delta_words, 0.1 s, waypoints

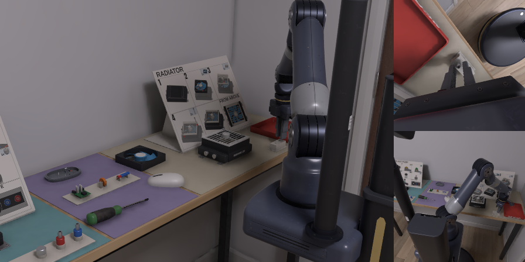R 324 643 1764, 0 100 -1, 45 -1 -89, 18. Base. Camera 692, 1 34 94, 100 -3 0

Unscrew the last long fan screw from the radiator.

R left 1 near 1 tipaway 0 open 1 B500500500
